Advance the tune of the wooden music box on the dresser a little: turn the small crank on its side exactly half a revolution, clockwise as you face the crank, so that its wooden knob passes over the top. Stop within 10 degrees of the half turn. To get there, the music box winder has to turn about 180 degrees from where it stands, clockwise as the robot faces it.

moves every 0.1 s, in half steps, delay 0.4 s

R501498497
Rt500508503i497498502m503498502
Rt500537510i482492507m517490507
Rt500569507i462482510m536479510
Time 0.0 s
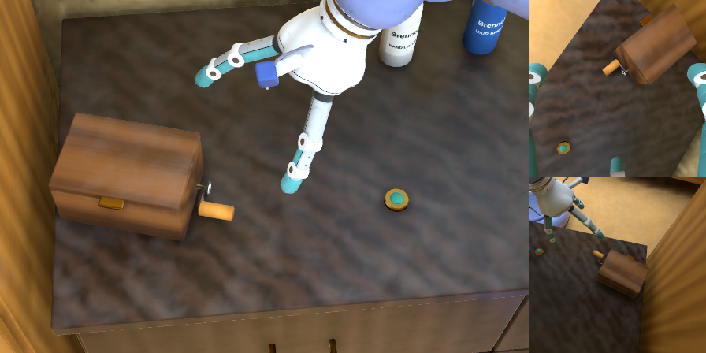C558 R503684387457590495480496598142t500418647i571541647m429541647e584652363

Rt500592489i451476507m547472507
Rt500580476i455477502m543474502
Rt500547478i472486499m527484499
Ri494498500m505497500
Rt500505496i498499499m502499499
Rt500494504i495495492m505497492
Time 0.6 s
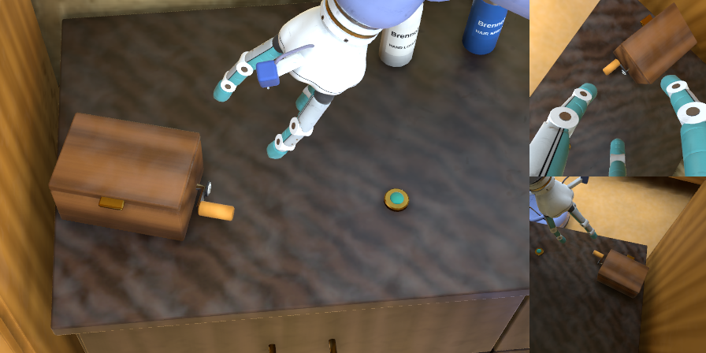C558 R503684387457590494480497598038t500498651i533523657m465520657e584652363

Rt500482510i495493473m511495474
Rt500473514i499495459m503499459
Rt500481508i506500462m496503463
Ri504503477m494506474
Rt500492503i503503488m499503487
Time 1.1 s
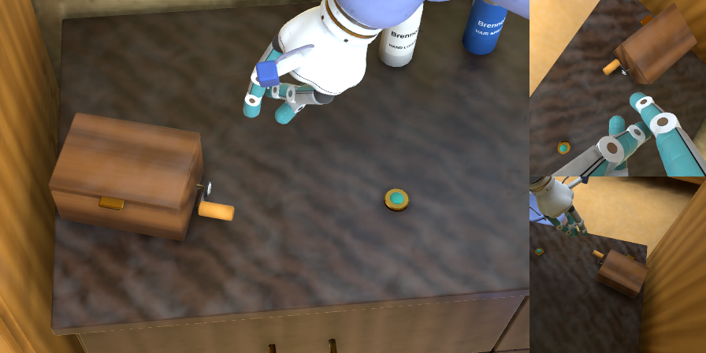C558 R503684387457590494480497598023t500526636i512511652m486507652e584652363

Rt500494502i503502496m497502495
Rt500495501
R499502496504496501500
R498508494508492499500
R495522491519480500500
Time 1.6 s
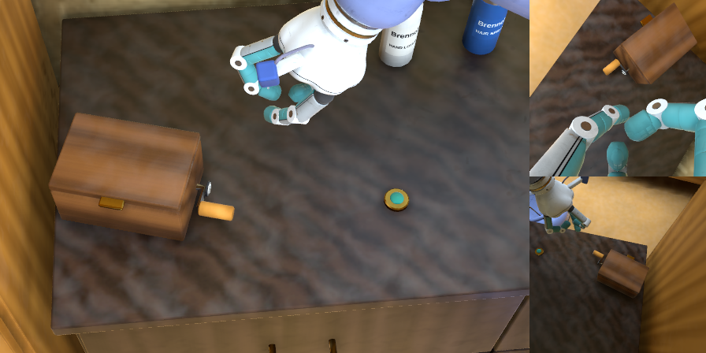C558 R503684387457590494480497598010t500505645i515508610m485509609e584652363

R493536486530468500500
R492548484538458499500
R494552479542452500500
R496554478542452500500
R497552480543452501500
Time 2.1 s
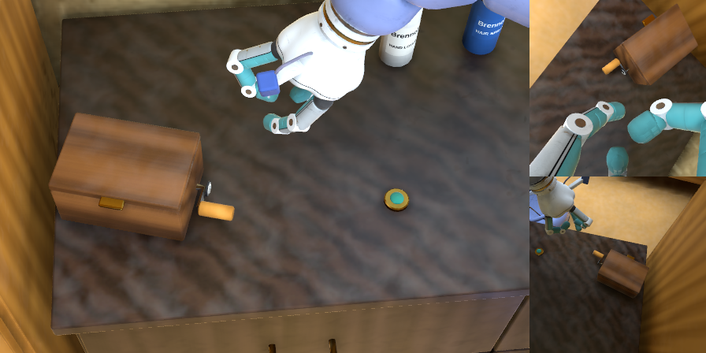C558 R502687387457590498473489596010t500500646i517509609m483509608e584656363

R499554479542452500500
R503556478542452500500
R504552477542452500500
R507554478542452500500
R507548478539456501500
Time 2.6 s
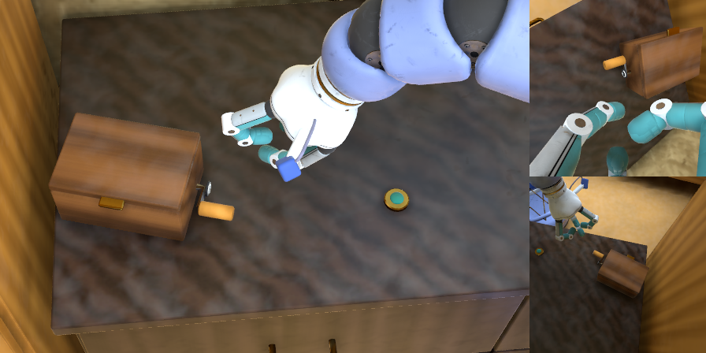C558 R501698384456589511444464575010t500500646i517509609m483509608e587667360

R510544480534462500500
R505530485526470501500
R507522489519480500500
R502510493511488500500
R501502496
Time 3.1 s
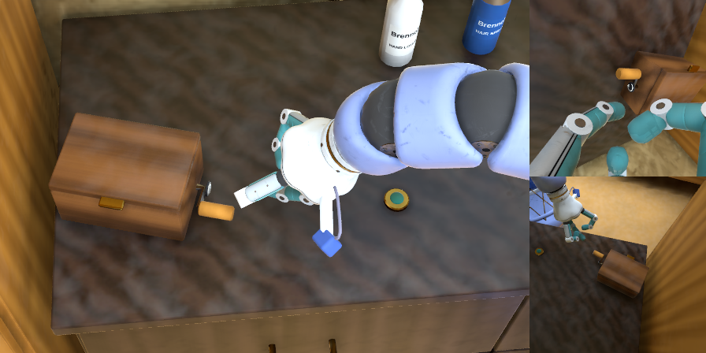C558 R502711379450583523422445531010t500500647i517509609m483509608e597682357

hold
hold
hold
hold
hold
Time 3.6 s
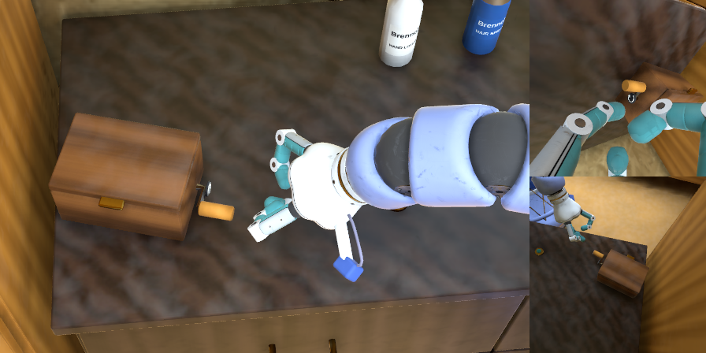C558 R503715378447581526420443515010t500500647i517509609m483509608e601685356

R501496496
hold
hold
R499498496
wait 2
R497516499
R491536499
R483560500
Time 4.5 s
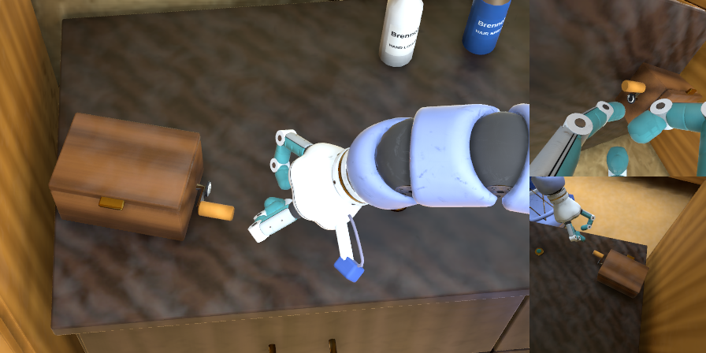C558 R503715377447581526420442515010t500500647i517509609m483509608e600685356

R475572503
R468570505
R460558508
R460538506
R462522505
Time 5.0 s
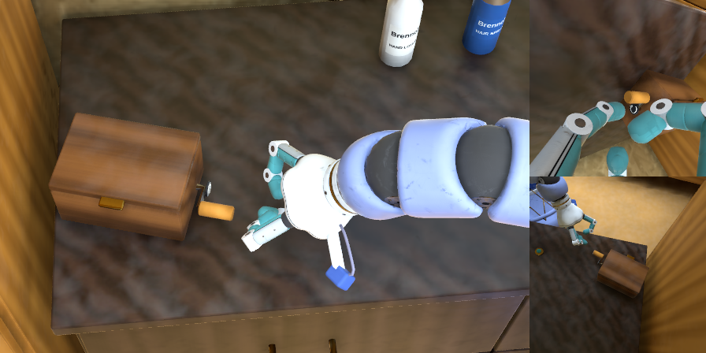C558 R500724378447581526419443515010t500500647i517509609m483509608e599690353

R465508504
R472500504
R481490500
R491480499
R497470497
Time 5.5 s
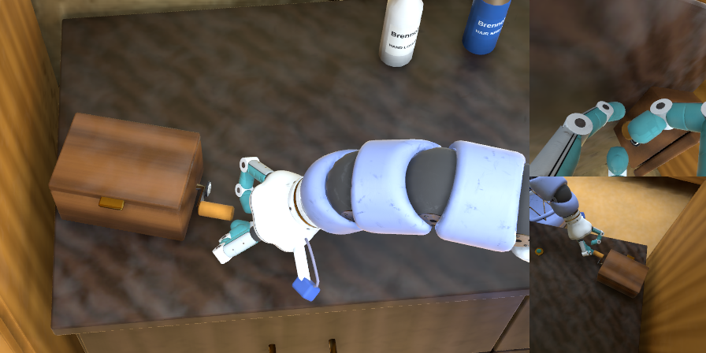C558 R491732380447581526419443515010t500500647i517509609m483509608e591694348

R501464496
R500456500
R502456506t500502500
R504458518
R507462525t500502499
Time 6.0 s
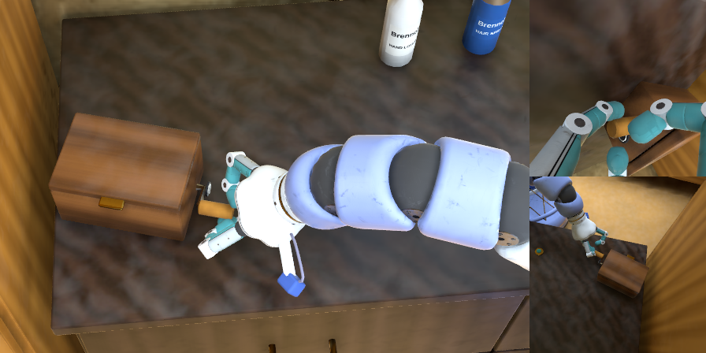C558 R489729380447581526420443515010t500499647i517509609m483509608e588692347

R508470533t500502499
R510478539t500502498
R509488543
R509498543
R507508538
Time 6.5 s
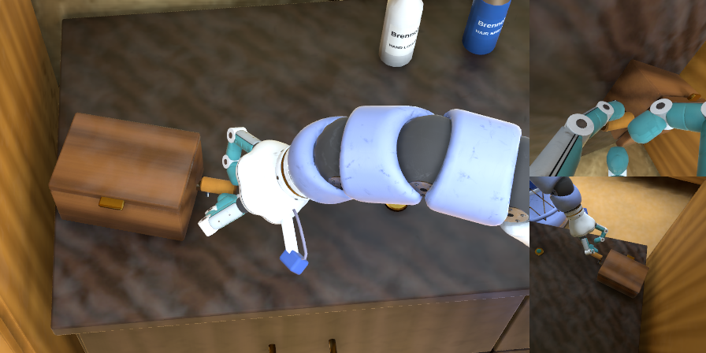C558 R489720384447581526420442515010t500500647i517509609m483509608e587687350

R508516533t500499501
R507520525
R506518517
R503512508t500498502
hold
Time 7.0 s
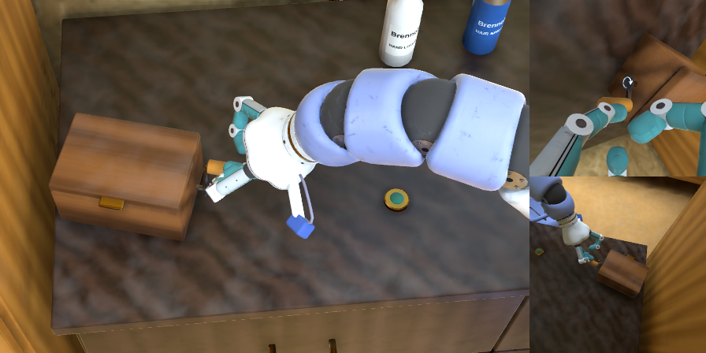C558 R491720394447581526420443515011t500502645i517509609m483509608e588685354

Rt500498501
Rt500498501
hold
R501496497t500498501
R507486495
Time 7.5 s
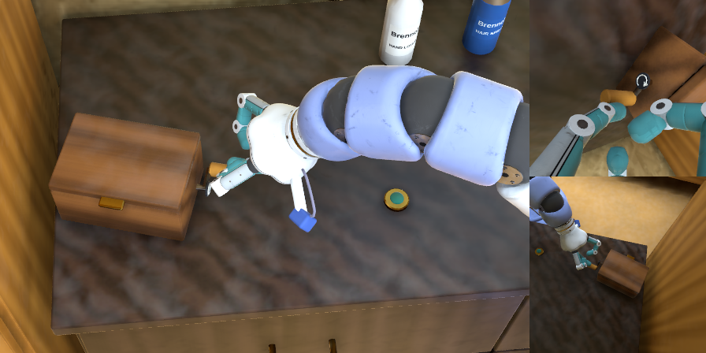C558 R492723396447581526420443515010t500501647i517509609m483509608e588687355

R512472491
R524454483t500500499e519474512
R532440476t500501499
R539432467
R544432463
